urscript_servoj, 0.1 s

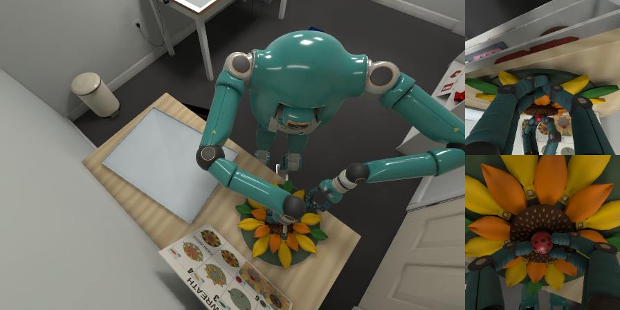R joints 93 33 -73 85 -100 86 -19, 502 -19 825, 0 0 -100, 0 -100 0, 23, tips 0 -22 129, 12 19 131, -12 17 130. L joints 81 70 -85 130 -130 44 126, 419 103 808, 30 -43 -85, 83 56 1, 0, tips 0 7 145, 12 0 143, -12 -2 146. Torso joints 439. Base. Camera 651 -150 1711, -42 -10 -90, -13 99 -5
servoj([1.6247, 0.5799, -1.2701, 1.4793, -1.7459, 1.5045, -0.3348]) # right
rq_move(209) # right
set_thumb([0.000, -0.022, 0.129]) # right
set_index([0.012, 0.019, 0.131]) # right
set_middle([-0.012, 0.017, 0.130]) # right
servoj([1.4183, 1.2252, -1.4868, 2.2605, -2.2657, 0.7642, 2.2077]) # left
rq_move(255) # left
set_thumb([0.000, 0.007, 0.145]) # left
set_index([0.012, 0.000, 0.143]) # left
set_middle([-0.012, -0.002, 0.146]) # left
set_torso([0.439])
set_base([0.000, 0.000, 0.0000])

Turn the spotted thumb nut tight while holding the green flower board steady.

servoj([1.5955, 0.5644, -1.2212, 1.4682, -1.7807, 1.5398, 0.1655]) # right
rq_move(238) # right
set_thumb([0.000, -0.010, 0.123]) # right
set_index([0.012, 0.008, 0.126]) # right
set_middle([-0.012, 0.008, 0.125]) # right
servoj([1.4128, 1.2224, -1.4905, 2.2537, -2.2681, 0.7607, 2.2061]) # left
set_thumb([0.000, 0.007, 0.144]) # left
set_index([0.012, -0.004, 0.146]) # left
set_middle([-0.012, -0.002, 0.145]) # left
